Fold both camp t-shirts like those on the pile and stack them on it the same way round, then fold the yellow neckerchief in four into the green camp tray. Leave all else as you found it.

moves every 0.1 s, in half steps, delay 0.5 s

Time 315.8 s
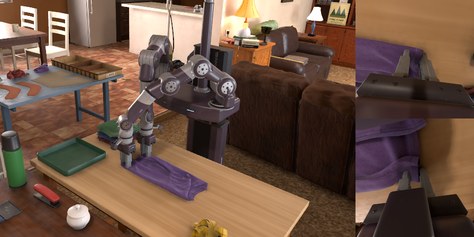C524 R468729638501600500423500564025e471603647 L447730614500600500423500564026e495625627

R501502504503500500495 L501502502500500500495
R501504504502500499495 L501502502500500500495
hold
L501504502
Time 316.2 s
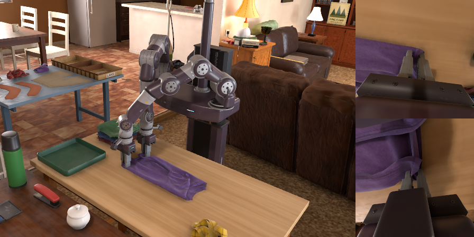C524 R468729638501600499423501564015e471604649 L446730614500600500423500564014e495625627

hold
R500502503 L501502502500498500490
hold
R501504502 L501504502
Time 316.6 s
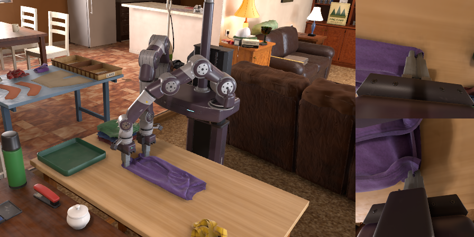C524 R468729638501600500423501564004e471604648 L446730614500600500423500564005e495625627

hold
hold
hold
R501502502
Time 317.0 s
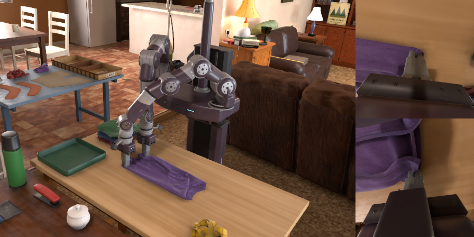C524 R468729638501600500423501564004e471604648 L446730614500600500423500564004e495625627

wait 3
R501504502
hold
hold
R501502502
hold
hold
R501504502
hold
hold
R501502502
hold
hold
R501504502
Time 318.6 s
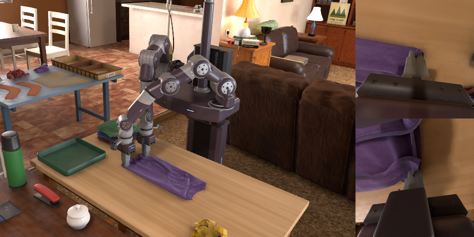C524 R468729638501600500423501564004e471604648 L446730614500600500423500564004e495626627

hold
hold
R501502502
hold
R501504502
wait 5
R501502502
hold
hold
R501504502
hold
hold
R501502502
hold
R501504502
hold
hold
hold
hold
R501502502
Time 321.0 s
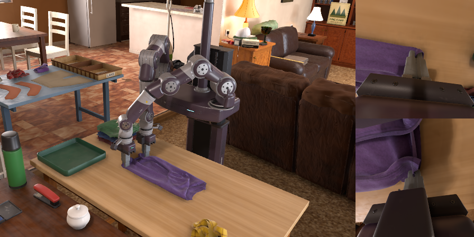C524 R468729638501600500423501564004e471604648 L446730614500600500423500564004e495626627

hold
hold
hold
R501504502
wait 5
R504504502
Re504504512
Re506508521
R503496500 L503496500500500503500
R503484500 L506484501501500504500
R504474499 L506474501504500505500
R504468499 L506468498504502505500
R506468498501500502500 L508468497502502503500
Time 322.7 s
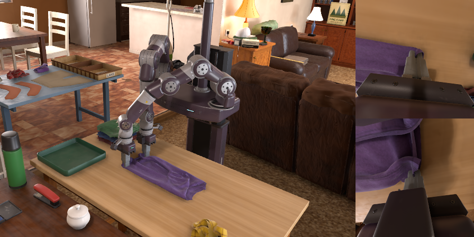C524 R468729638501600500423501564004e471604648 L446730614500600500423500564004e495625627

R506468498 L508466497502500503500
R508468497 L509466496504500502500
R511466494 L511464494504500502500
R512464493 L514464492502500503500
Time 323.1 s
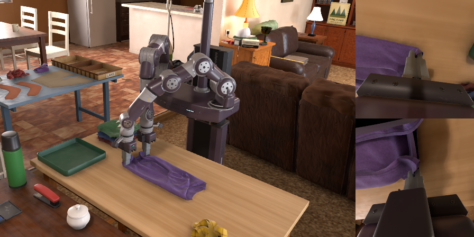C524 R469724638501600500423501564004e471599648 L447726614496600502423496564004e498620627

R516464491 L516464491502500503500
R519464488 L516462488502500503500
R518462487500500500500 L516460485502500503500
R513472490 L513470490
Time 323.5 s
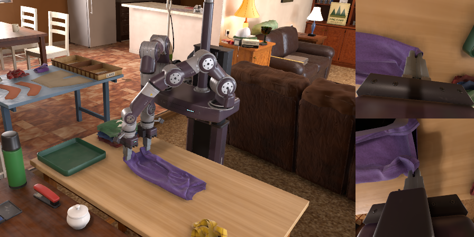C524 R470717637500600500423500564004e473591645 L449718613494600504424493564004e500613626

R508488497e505492514 L508486497
Re502502516
Re502502519
Re502502519
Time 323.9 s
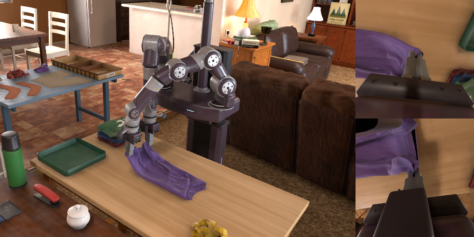C524 R473710635500600500423500564004e475585643 L451711610491599505424490564004e504608625

Re502502519
Re502502519 L501500502501500502500
Re502502519
Re502502519 L501498502
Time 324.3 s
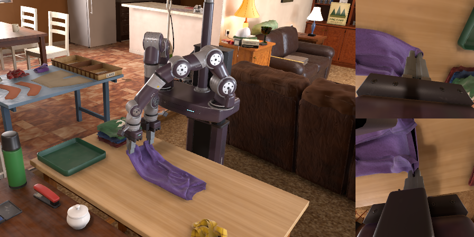C524 R474708634500600500423500564004e476582642 L453709609491599506424490564004e506604624

hold
hold
hold
R501496502 L501496502
R501486502e500488497 L501486502e499488498
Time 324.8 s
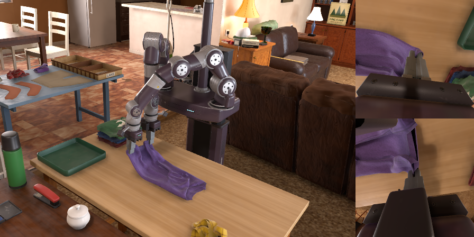C524 R474708634500600500423500564004e476582642 L453709609491599506424489564004e506604624

R501470502e500472497 L503470500e499472498
R503456500e500458497 L503456500e500460500
R503450500e500452497 L501450502e500456500
R501454502e499456498 L501452502e499456498
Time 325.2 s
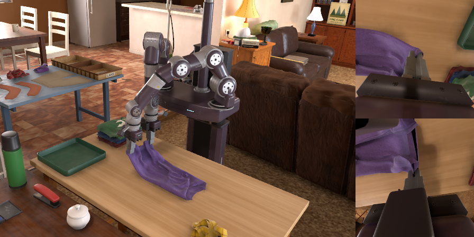C524 R474707634500600500423500564004e476581642 L453709609491599506424489564004e506604624

R501464502e499466498 L501462502e496462498
R501480502e500480497 L501478502e496478498
Re500494497 Le499494498
R501498502
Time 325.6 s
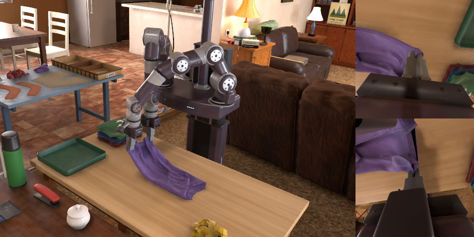C524 R474701634500600500423500564004e476575642 L453703609491599506424489564004e506599624

hold
hold
hold
hold
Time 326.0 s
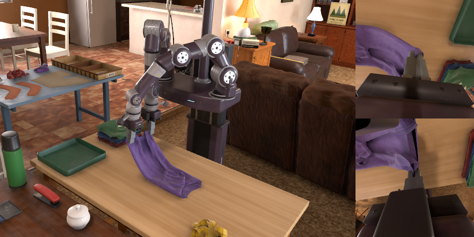C524 R474694634500600500423500564004e476568642 L453695610491599506424489564004e506590624

B500505500
B501516500
B502529500
B502541500
B502551501
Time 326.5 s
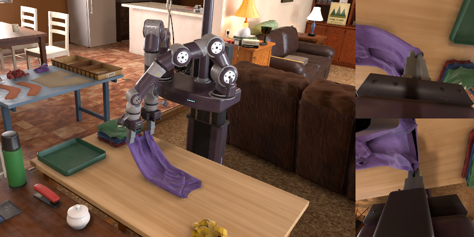C524 R474694634500600500423500564004e476568642 L453695610491599506424489564004e506590624

L506498498 B503558501
B504560500
B503558500
B502553500
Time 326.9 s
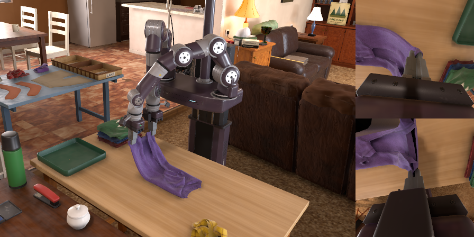C524 R480694629501600500423501564004e485568634 L459695604491599506424490564004e515590616

B502545500
B502534500
B501520501
hold
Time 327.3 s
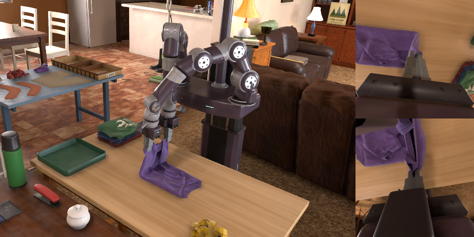C524 R498694614500600500423500564004e500568622 L477695590491599506424489564004e530591604

hold
hold
hold
hold
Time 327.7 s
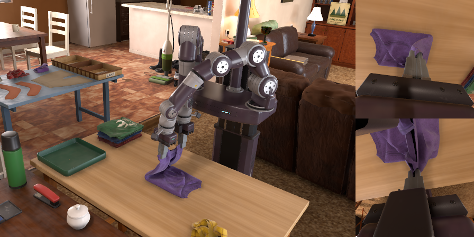C524 R514694601500600500423500564004e516568610 L493695577490599506424488564004e545591592

hold
hold
hold
hold
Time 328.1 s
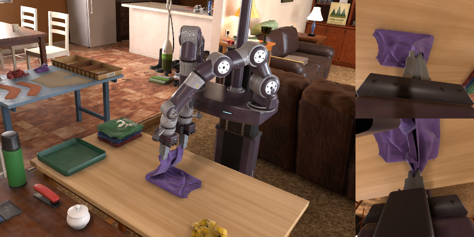C524 R514694601500600500423500564004e517568609 L493695577491599506424489564004e547591591

hold
hold
R503504500 L503502500
R501516502e500518500 L503516500e500518500
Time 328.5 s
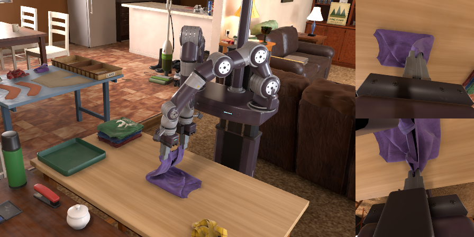C524 R515694600500600500423500564004e517568609 L494695576491599506424489564004e547591591

R501532502e500534500 L501534502e499534498
R501544502e500546500 L501544502e497544500
R501546502e500548500 L501546502e499546498
R501542502e500544500 L501542502e500544500
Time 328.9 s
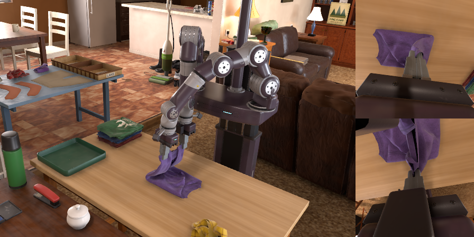C524 R515694600500600500423500564004e517568609 L494695576491599506424489564004e547591591

R501530502e500532503 L501528502e506538501
R501514502 L500512500e503522500
Le499506498
R503498500 L501498502
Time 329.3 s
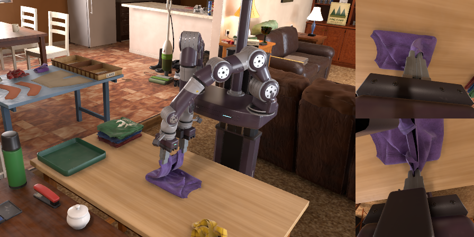C524 R515701600500600500423500564004e517575609 L494702576491599506424489564004e546597591

hold
hold
B500501500
B500509500
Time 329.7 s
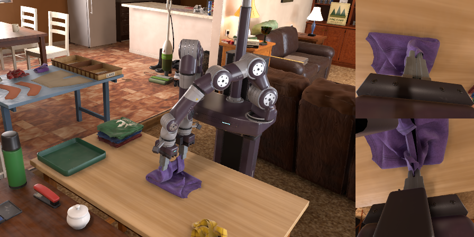C524 R515707600500600500423500564004e517581609 L494709576491599506424489564004e547605591

B501523500
B502535499
B502537499
B501529500
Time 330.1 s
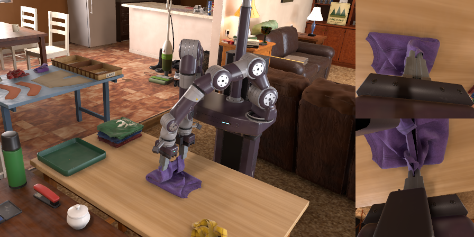C524 R515707600500600500423500564004e517581609 L494709576491599506424489564004e547604591

B501514500
hold
hold
hold
